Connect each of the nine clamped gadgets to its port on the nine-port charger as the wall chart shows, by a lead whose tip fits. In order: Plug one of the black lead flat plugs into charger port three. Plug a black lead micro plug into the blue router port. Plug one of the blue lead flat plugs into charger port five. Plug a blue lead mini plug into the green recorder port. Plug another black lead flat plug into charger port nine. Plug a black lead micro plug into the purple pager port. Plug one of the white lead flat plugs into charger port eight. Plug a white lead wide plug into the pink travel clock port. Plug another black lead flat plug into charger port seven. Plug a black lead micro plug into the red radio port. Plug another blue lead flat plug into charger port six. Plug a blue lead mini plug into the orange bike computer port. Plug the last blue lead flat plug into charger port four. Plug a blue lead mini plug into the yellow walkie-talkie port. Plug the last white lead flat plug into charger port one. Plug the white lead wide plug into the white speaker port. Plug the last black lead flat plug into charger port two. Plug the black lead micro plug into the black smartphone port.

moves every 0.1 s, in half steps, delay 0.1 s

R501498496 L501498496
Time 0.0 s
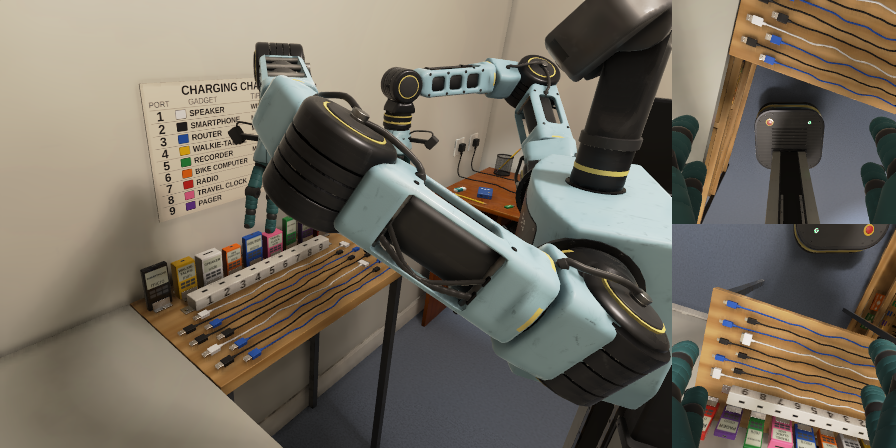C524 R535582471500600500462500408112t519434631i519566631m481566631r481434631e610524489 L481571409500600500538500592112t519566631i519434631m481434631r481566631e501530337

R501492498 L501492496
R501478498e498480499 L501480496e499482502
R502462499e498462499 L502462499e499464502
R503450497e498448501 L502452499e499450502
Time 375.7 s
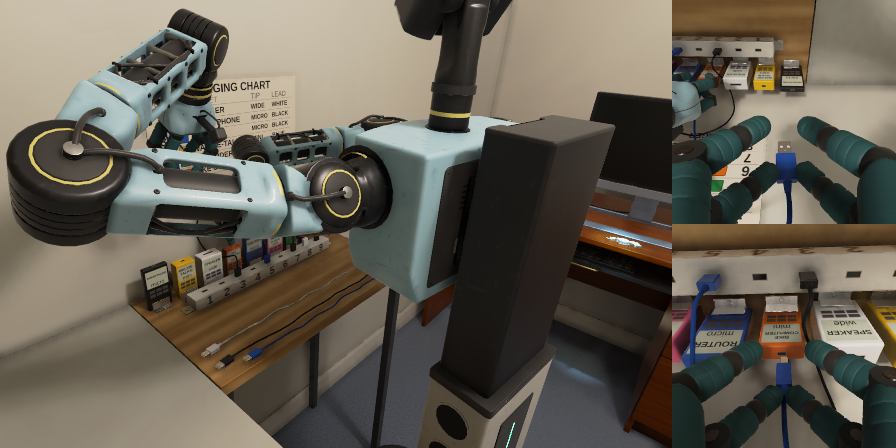C524 R445617475475594522433500426028t519478631i519522631m481508631r481492631e530559490 L436559425470592526434500425017t518517631i519483631m481489630r481516631e441539342

hold
L504498501502500501500
L504498499
hold
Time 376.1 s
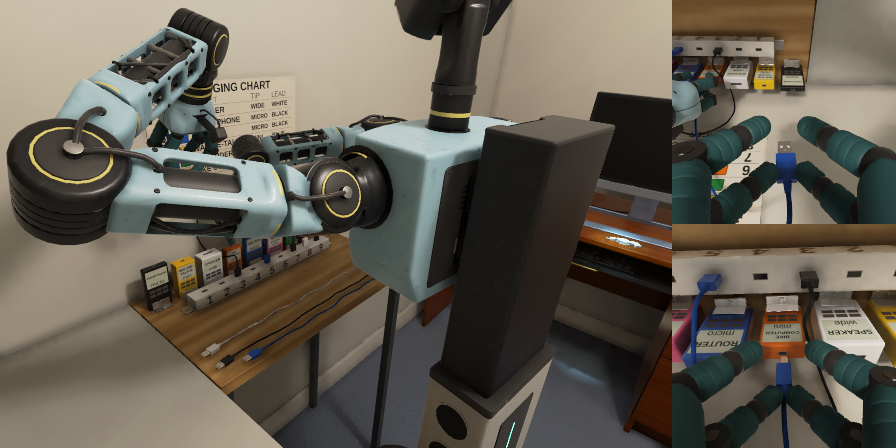C524 R445617476475594522433500426028t519478631i519522631m481508631r481492631e530559490 L436559425470592526434500425017t518517631i519483631m481489630r481516631e441538342

L504498499
R504498499
hold
R504500499502502501500
R503508497505510504500
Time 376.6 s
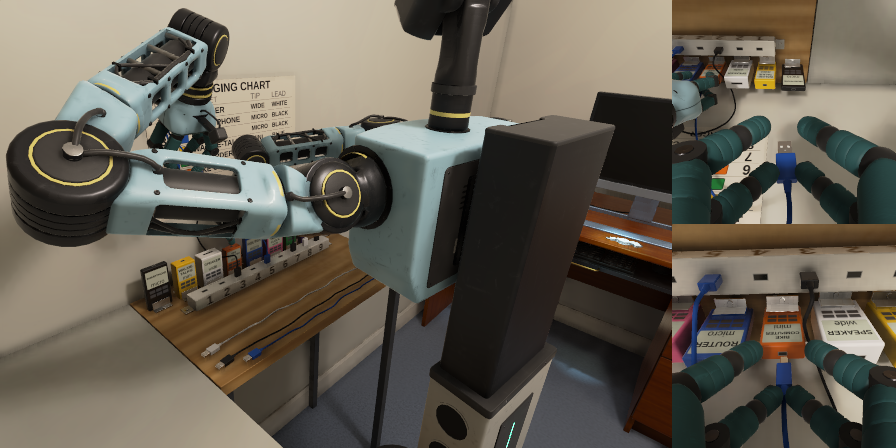C524 R445616476475594522433500426028t519478631i519522631m481508631r481492631e530559490 L436559425470592527434500425017t518517631i519483631m481489630r481516631e441539342

R503514497510514507500
R500516500508512507500
R499512504
R498508508
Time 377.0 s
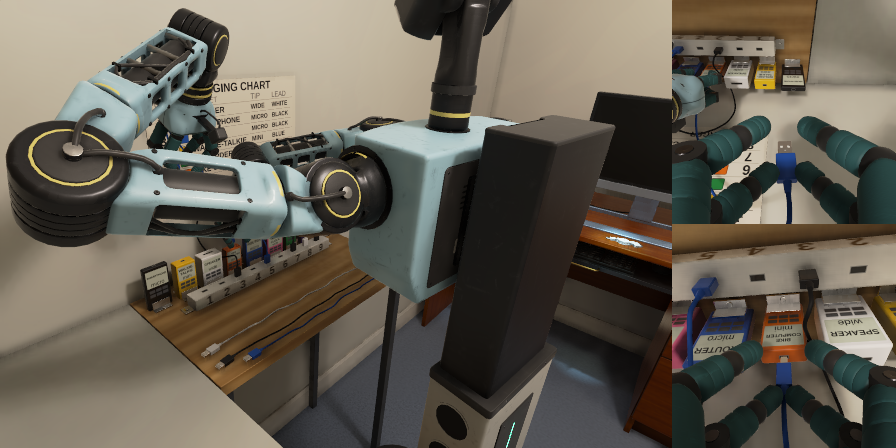C524 R445619476474592528428501431028t519478631i519522631m481508631r481492631e530559489 L436559425470592527434500425017t518517631i519483631m481489630r481516631e441539342

R498508506
R501508502
R502508499
R505510497
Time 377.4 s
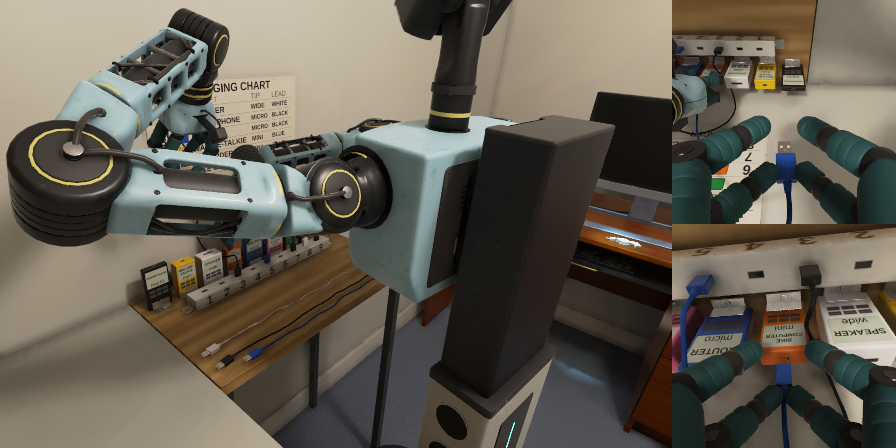C524 R444620477474592529428501431028t519478631i519522631m481508631r481492631e530560488 L436559425470592527434500425017t518517631i519483631m481489630r481516631e441539342

R504514499
R504520499
R502524501m500494497r500506497
Rm500491495r500509495
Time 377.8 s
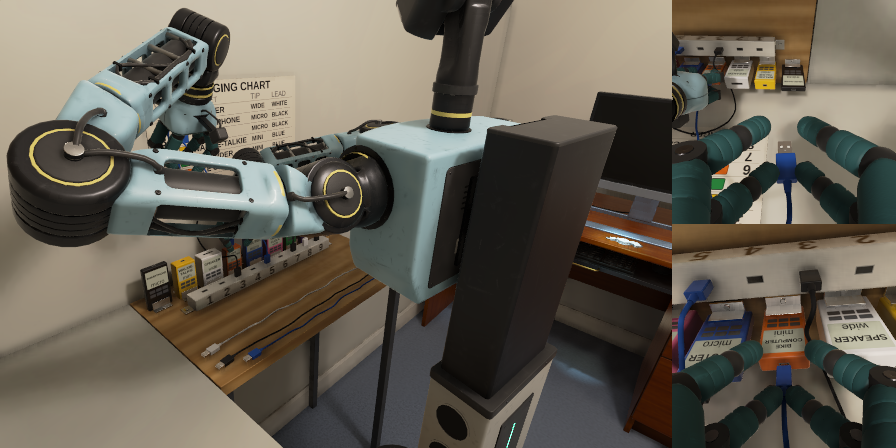C524 R444622476474592529428501431028t519478631i519522631m481508631r481492631e530561488 L436559425470592527434500425017t518517631i519483631m481489630r481516631e441539342

Rm500488494r500511494
R502502501m500485492r500514492
R504496501r500515493
R504494501m500486494r500514494
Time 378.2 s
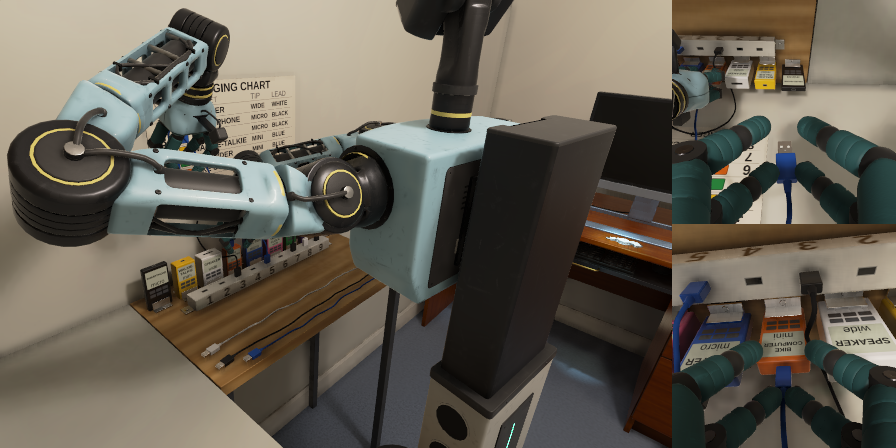C524 R444623476474592529428501431028t519478631i519522631m481508629r481491630e529562488 L436559425470592527434500425017t518517631i519483631m481489630r481516631e441539342

hold
hold
hold
hold
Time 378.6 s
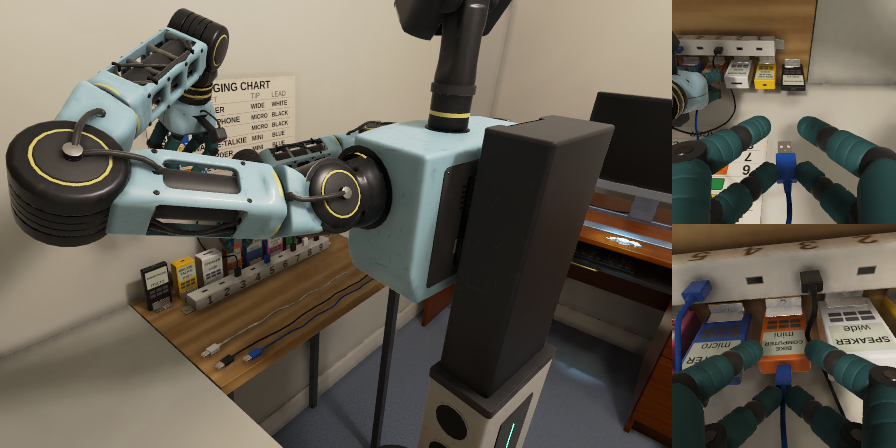C524 R444622476474592528428501431028t519478631i519522631m481508630r481491630e530562488 L436559425470592527434500425017t518517631i519483631m481489630r481516631e441539342

Rm500508500r500491500
Rm500507499r500493499
hold
Rm500509500r500492500
Rm500506501r500496501
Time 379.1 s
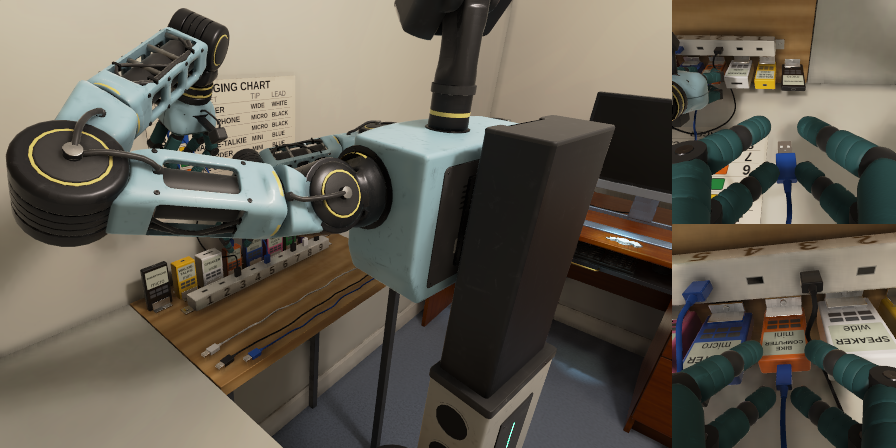C524 R444622476474592528428501431028t519478631i519522631m481513629r481486630e530561488 L436559425470592527434500425017t518517631i519483631m481489630r481516631e441539342

Rm500504501
Rm500501501
Rm500500501r500500501
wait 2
R507464496e499474504
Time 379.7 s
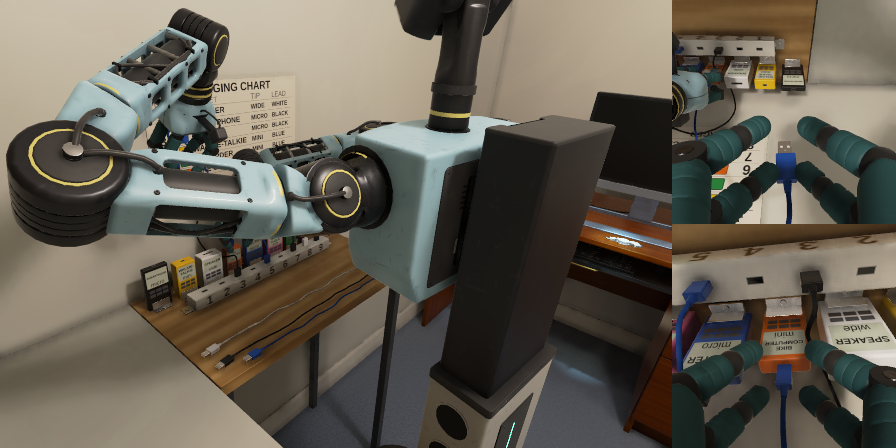C524 R444622476474592529428501431028t519478631i519522631m481519631r481481631e530561488 L436559425470592527434500425017t518517631i519483631m481489630r481516631e441539342

R515430490e501462511 L507502504
R535404485e514450529 L528524527499500502500
R558406488500498500500e527452543 L551550552
R585434508500490500500 L569570572498500501500
